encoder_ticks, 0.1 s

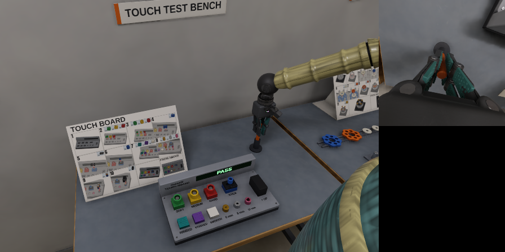R joints 109 40 47 96 -76 -60 44, 783 -264 116, -1 0 -100, -4 100 0, 11. Torso joints 743. Base. Camera 52 279 799, 76 -22 -61, -29 -96 -1
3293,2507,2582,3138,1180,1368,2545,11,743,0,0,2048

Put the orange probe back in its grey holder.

3291,2506,2581,3138,1178,1372,2546,0,743,0,0,2048
